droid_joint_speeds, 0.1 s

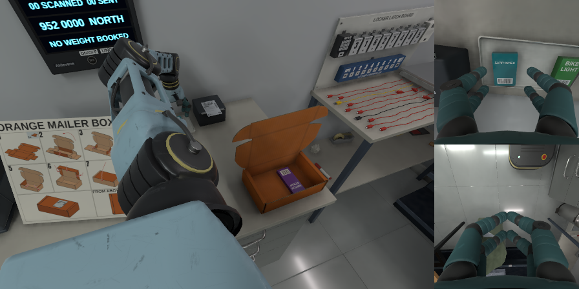R joints 75 64 -78 117 84 -92 -38, 423 -246 1042, 0 0 -100, -1 100 0, 0, tips 19 -5 130, 19 8 131, -19 7 131, -19 -6 130. L joints 52 102 -98 47 128 -62 -56, 142 788 968, -1 6 -100, -99 -13 0, 64, tips 19 40 131, 19 -40 131, -19 -40 131, -19 40 131. Torso joints 800. Base. Head 71 46. Camera 78 78 1502, 23 66 -72, 95 -33 0

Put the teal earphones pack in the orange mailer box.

[0.00, 0.01, 0.00, 0.01, 0.00, 0.00, 0.00, 1.00, 0.000, 0.000, 0.000, 0.000, 0.000, 0.000, 0.000, 0.000, 0.000, 0.000, 0.000, 0.000, -0.07, -0.32, -0.50, -0.33, 0.64, 0.18, -0.27, 0.42, 0.000, 0.000, 0.000, 0.000, 0.000, 0.000, 0.000, 0.000, 0.000, 0.000, 0.000, 0.000, 0.000, 0.000, 0.000, 0.00, 0.00, 0.00]
